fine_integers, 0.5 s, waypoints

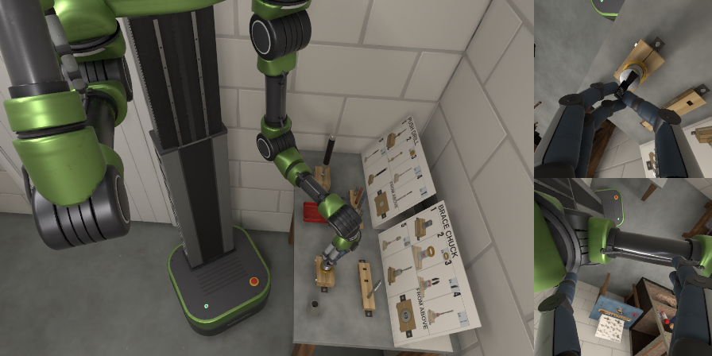R 213 -266 1704, 0 0 -100, 100 0 0, 126, tips 0 -75 146, 12 74 147, -12 74 147. L 457 263 939, 5 -29 -96, 0 96 -29, 0, tips 0 6 143, 12 -14 146, -12 -1 143. Camera 796 -236 2034, -53 34 -78, 49 87 4
21283,-26578,170445,-22203,-22204,11,12610,0,-7484,14559,1152,7362,14675,-1152,7362,14675,45680,26303,93932,-73,30616,-4498,0,0,637,14327,1152,-1436,14592,-1151,-82,14349

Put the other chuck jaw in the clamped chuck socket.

21272,-26592,170443,-22217,-22189,6,12610,0,-7483,14560,1151,7360,14675,-1152,7360,14675,45648,26294,92738,-69,30608,-4488,0,0,-432,13800,1151,-22,13990,-1152,400,14112
